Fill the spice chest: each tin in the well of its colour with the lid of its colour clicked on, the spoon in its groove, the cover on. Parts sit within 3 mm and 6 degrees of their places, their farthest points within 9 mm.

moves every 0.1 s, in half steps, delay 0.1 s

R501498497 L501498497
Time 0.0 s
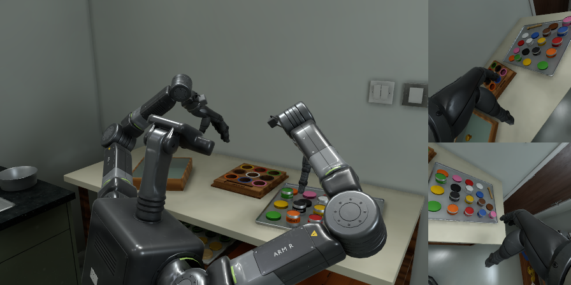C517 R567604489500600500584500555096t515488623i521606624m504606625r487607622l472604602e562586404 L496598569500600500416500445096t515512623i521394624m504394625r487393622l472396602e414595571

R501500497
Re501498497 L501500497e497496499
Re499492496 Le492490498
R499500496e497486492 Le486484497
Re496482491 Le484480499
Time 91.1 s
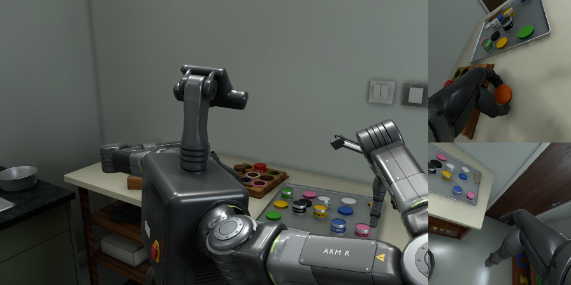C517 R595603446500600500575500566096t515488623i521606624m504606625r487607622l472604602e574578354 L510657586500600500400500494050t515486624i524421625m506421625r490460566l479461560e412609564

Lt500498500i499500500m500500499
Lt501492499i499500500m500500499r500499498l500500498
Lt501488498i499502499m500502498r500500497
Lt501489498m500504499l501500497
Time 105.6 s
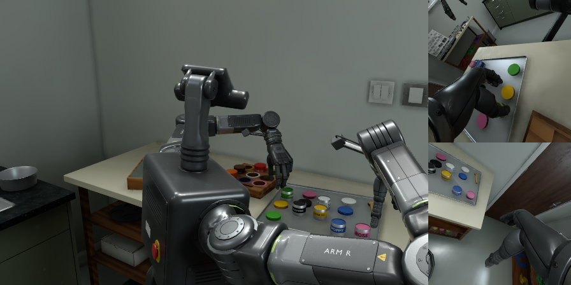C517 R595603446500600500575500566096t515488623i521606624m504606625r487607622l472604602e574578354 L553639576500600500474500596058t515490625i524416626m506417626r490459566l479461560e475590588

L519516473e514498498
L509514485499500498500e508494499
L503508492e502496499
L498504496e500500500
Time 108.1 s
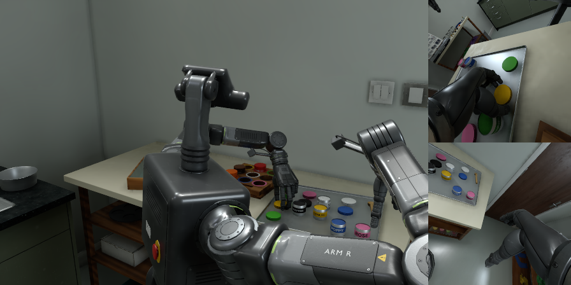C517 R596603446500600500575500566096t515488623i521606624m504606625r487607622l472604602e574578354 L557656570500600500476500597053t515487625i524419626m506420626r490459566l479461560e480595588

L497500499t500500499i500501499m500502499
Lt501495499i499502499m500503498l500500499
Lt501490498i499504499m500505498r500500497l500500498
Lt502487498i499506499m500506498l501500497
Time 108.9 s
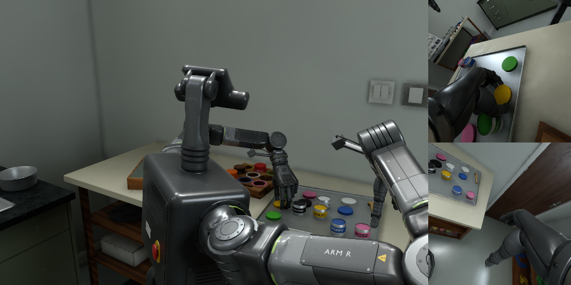C517 R595603446500600500575500566096t515488623i521606624m504606625r487607622l472604602e574578354 L557657570500600500476500597045t515485624i524424625m506424625r490459563l479461557e480595588

L499452498t500488499r500500497l500500498
L501424497e497474499
L511416489500496500500r500499497l500499498e501470497
L524432479500486500500e512474497
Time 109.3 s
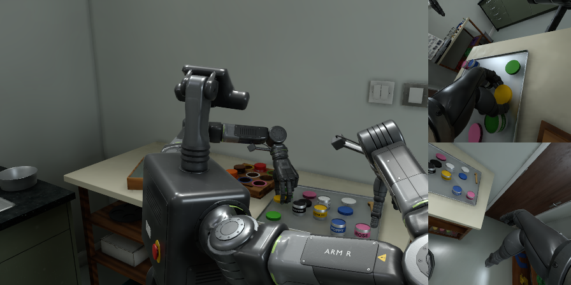C517 R596603446500600500575500566096t515488623i521606624m504606625r487607622l472604602e574578354 L557649570500600500476500597045t515485624i524424625m506424625r490459559l479460554e479593588

L540458466501476502500e516482496
L555478455501466502500r500499498l500499498e522488495
L564490447500462500500e530490494
L570498444499460498500e534490492
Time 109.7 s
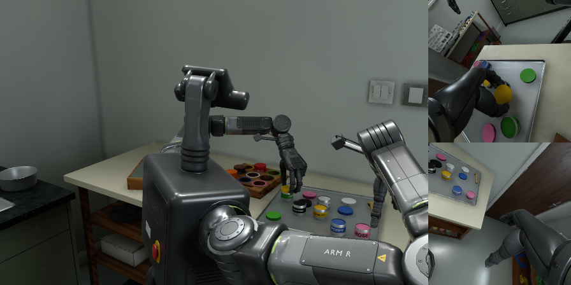C517 R595603446500600500575500566096t515488623i521606624m504606625r487607622l472604602e574578354 L565639565500600500463500593045t515485624i524424625m506424625r490458557l478459552e483589587

L568498445499460498500e539484490
L564498447500460500500
L555500455502462499500
L544500464501470497500
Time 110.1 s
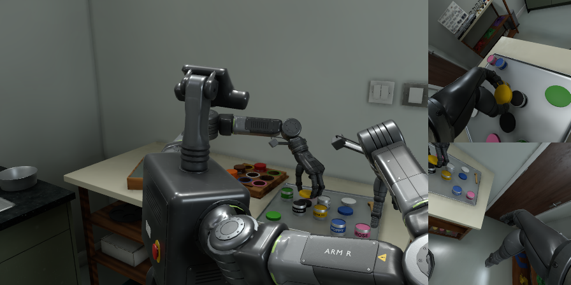C517 R596603446500600500575500566096t515488623i521606624m504606625r487607622l472604602e574578354 L578639554499600500439500579045t515485624i524424625m506424625r490458556l478459551e490586585

L530502474499480498500
L520504481499490498500
L512508488
L506506493
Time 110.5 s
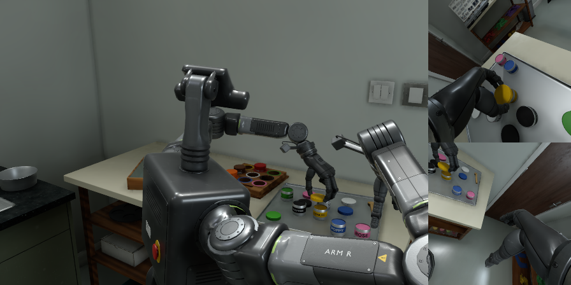C517 R596603446500600500575500566096t515488623i521606624m504606625r487607622l472604602e574578354 L585640549500600500428500569045t515485624i524424625m506424625r490458556l478459551e495584583

L503504497
hold
hold
L497500499
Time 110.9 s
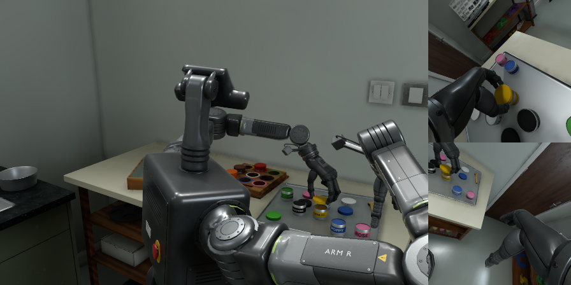C517 R596603446500600500575500566096t515488623i521606624m504606625r487607622l472604602e574578354 L587641548500600500427500569045t515485624i524424625m506424625r490458556l478459551e496585583

hold
hold
hold
L498510501
L498522501
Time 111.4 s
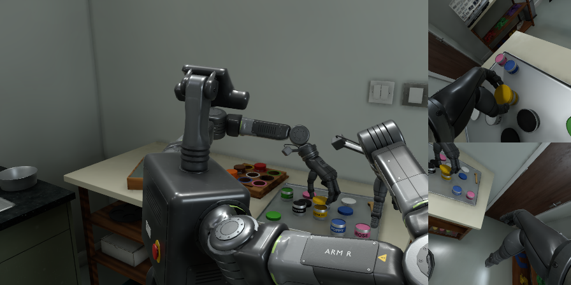C517 R596603446500600500575500566096t515488623i521606624m504606625r487607622l472604602e574578354 L587642548500600500427500569045t515485624i524424625m506424625r490458556l478459551e496585583

L498528501
L497524499
L499518498e504498498
L499516498e504498498
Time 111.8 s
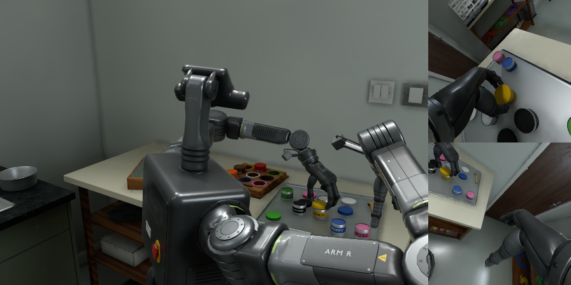C517 R596603446500600500575500566096t515488623i521606624m504606625r487607622l472604602e574578354 L587646548500600500427500569045t515485624i524424625m506424625r490458556l478459551e496587583

Le504498498
L497502499t499488498r499499500
hold
hold
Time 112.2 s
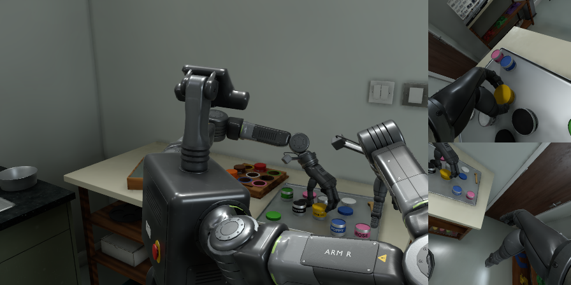C517 R595603446500600500575500566096t515488623i521606624m504606625r487607622l472604602e574578354 L587648548500600500427500569045t515485624i524424625m506424625r490458556l478459551e497587583

hold
Lt500494500i500503500m500503500
Lt501500500i500500501m500501500
Lt500501500i500499500m500499500
Lt500501500i500498500m500498500
Lt500502500i500498499m500497500
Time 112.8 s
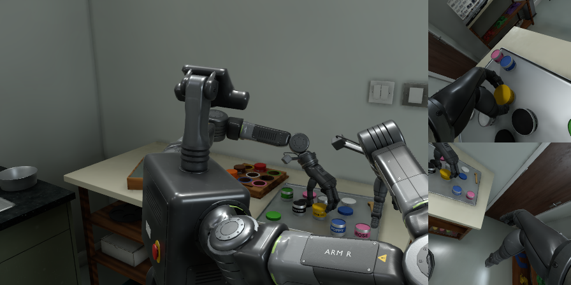C517 R596603446500600500575500566096t515488623i521606624m504606625r487607622l472604602e574578354 L587649548500600500427500569048t514486624i524423626m506423625r490457556l478459551e497587583

Lt500503500i500497500m500497500
Lt500504500i500495500m500495500r500502503l500501503
Lr501503504
Lt501501500i499497500r500502506l501502506
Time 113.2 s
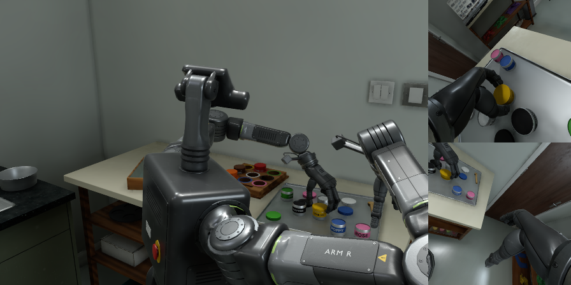C517 R596603446500600500575500566096t515488623i521606624m504606625r487607622l472604602e574578354 L586649548500600500427500569056t514489624i524419625m506418625r490458557l478459552e497587583

Ll501501504
L498488501l500500502
L498474501r500500502l500500502
L490464507503500503500r500500502
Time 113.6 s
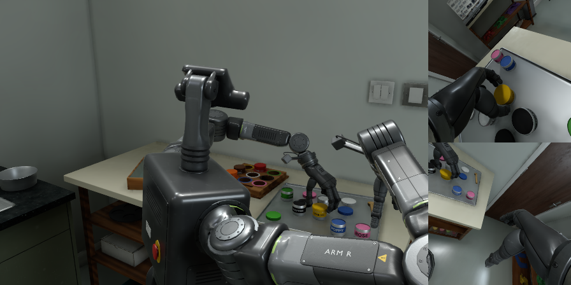C517 R596603446500600500575500566096t515488623i521606624m504606625r487607622l472604602e574578354 L586648548500600500427500569058t515490624i523417625m506417625r490460562l478460556e497587583

L475462519511500511500
L466468527513500514500r500500502l501500502
L469480528513500514500r500500502
L478496520508500510500
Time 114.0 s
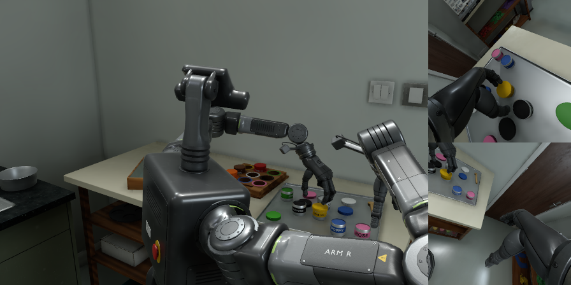C517 R595603446500600500575500566096t515488623i521606624m504606625r487607622l472604602e574578354 L582641552494600506428492569058t515490624i523417625m506417625r490460565l479461559e495583583

L489508509
L496516502
L497520499
L497520499
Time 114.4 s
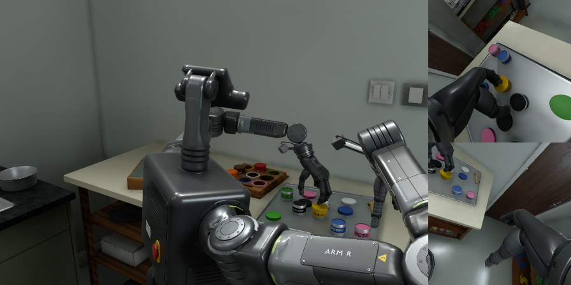C517 R596603446500600500575500566096t515488623i521606624m504606625r487607622l472604602e574578354 L580643554491599509428487568058t515490624i523417625m506417625r490460566l479461560e494583583

L496520502
L494522502
L494528502
L495530504
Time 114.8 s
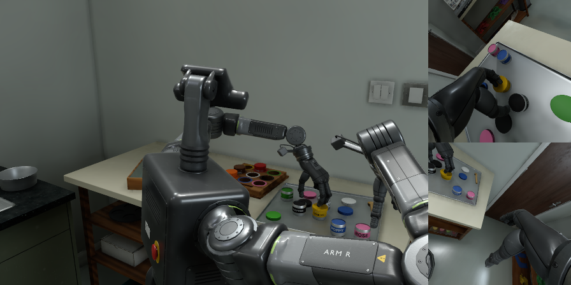C517 R595603445500600500575500566096t515488623i521606624m504606625r487607622l472604602e574578354 L580645554493599508428489568057t515490624i523418625m506418625r490460566l479461560e494584584

Li501498501m501497501
L495522504i501497501
L495514504505500507500i501496501m501496501
L496502502m500496501e509486496
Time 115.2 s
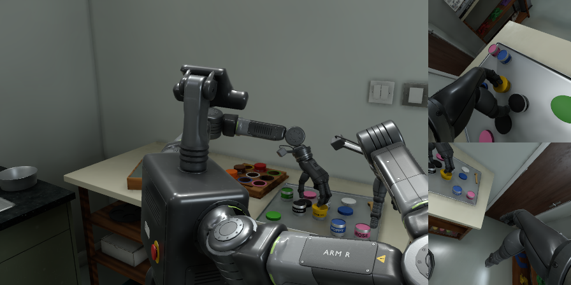C517 R595603445500600500575500566096t515488623i521606624m504606625r487607622l472604602e574578354 L580645554494600507428491568056t515490624i524418625m506418625r490460566l479461560e493585584

L497488499m500496501
L499476498
L499468498i500499500
L502472495500500500500i499501500m500501500
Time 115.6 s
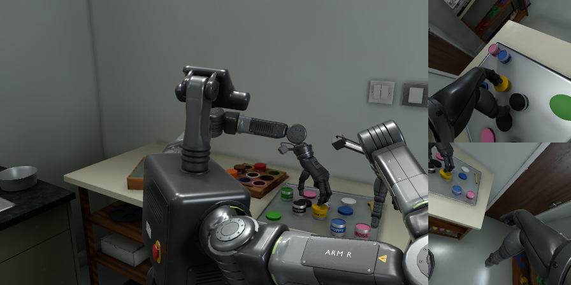C517 R596603446500600500575500566096t515488623i521606624m504606625r487607622l472604602e574579354 L580643554491599509428488568060t515490624i524415626m507414626r490460566l479461560e494583583

L508484488496500495500m500502499
L516494480492500492500
L522500475489500489500i500501500
L523498477491500489500
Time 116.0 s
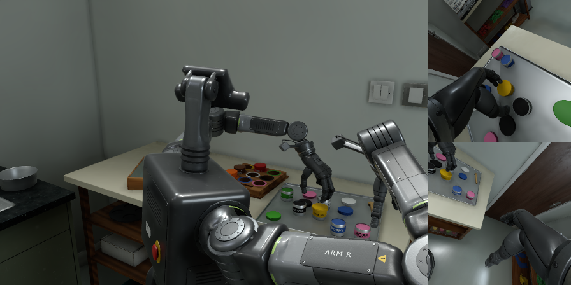C517 R595603446500600500575500566096t515488623i521606624m504606625r487607622l472604602e574579354 L582640552494600505428492568058t515490624i523416626m507416625r490460566l479461560e494582583

L516498482492500490500
L508498488
L503498492497500497500
L502498495
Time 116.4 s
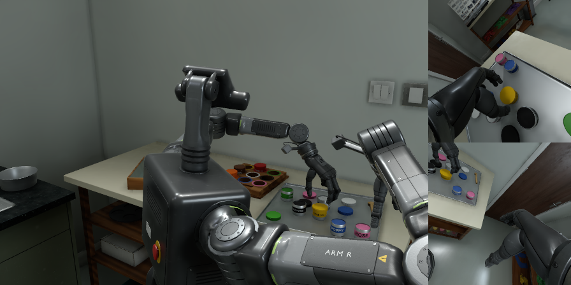C517 R595603446500600500575500566096t515488623i521606624m504606625r487607622l472604602e574579354 L586640548499600501427499569058t515490624i524416626m507416625r490460566l479461560e495584583

hold
hold
hold
L500508500
L500518500
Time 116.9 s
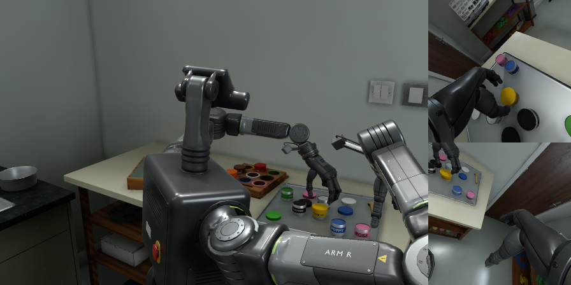C517 R596603446500600500575500566096t515488623i521606624m504606625r487607622l472604602e574579354 L586640548500600500427500569058t515490624i524416626m507416625r490460566l479461560e496584583

L500532500e506508500
L499536498e506510500
L497534499e504512500
L497522499t500497500i500502499m500502500e498506501
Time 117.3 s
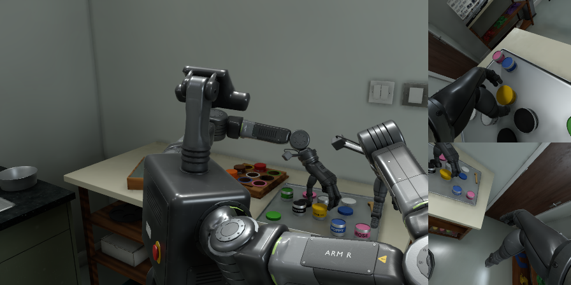C517 R596603446500600500575500566096t515488623i521606624m504606625r487607622l472604602e574579354 L587647548500600500427500569058t515490624i524416626m507416625r490460566l479461560e497586583

L497510499t500495500i500504499m500505500
L499504498t500495500i500505500
Lt500496500i500505500m500505500
Lt500496500i500505500m500504500
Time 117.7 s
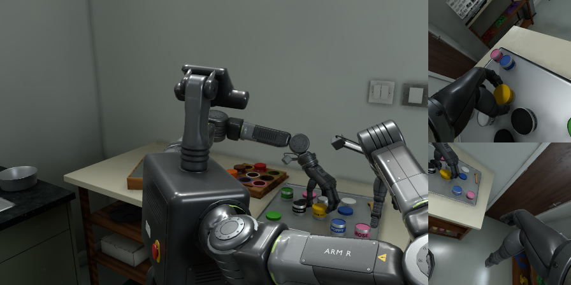C517 R595603446500600500575500566096t515488623i521606624m504606625r487607622l472604602e574578354 L586649548500600500427500569050t515486624i524421625m507421625r490460566l479461560e497587583

Lt500501500i500505500m500504500
Lt500497500i500501500m500501500
Lt501488498i500504499m500504499r500500498l500500498
Lt501479496i499507499m500507498r500500497
Lt501478496i499510499m499509498l501500497
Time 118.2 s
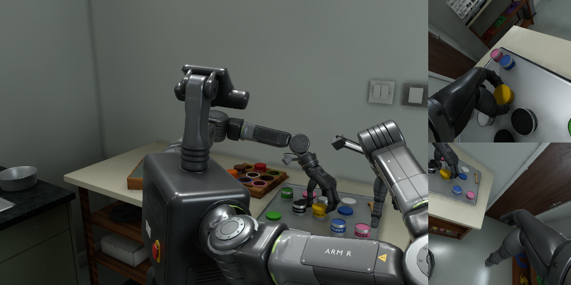C517 R596603446500600500575500566096t515488623i521606624m504606625r487607622l472604602e574578354 L587649548500600500427500569047t515485624i524423625m507423625r490460566l479461559e497587583

L498496501t501478496i499512498m499511497r500500497
L498484501i499513498m500512497r500500497l501499498
L497468499l500500498
L497454499r500500497l500500498
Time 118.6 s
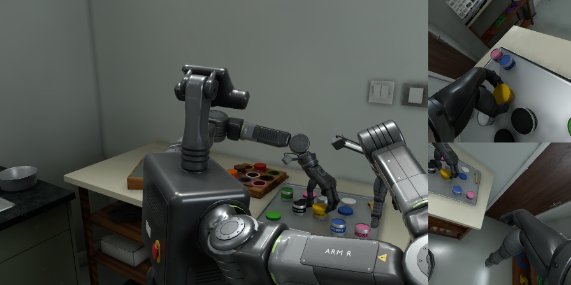C517 R596603446500600500575500566096t515488623i521606624m504606625r487607622l472604602e574578354 L586649548500600500427500569044t515483624i524424625m506423625r490460562l479460556e497587583

L497448499
L499456498i498511498r500499497l500499498
L499468498
L499482498
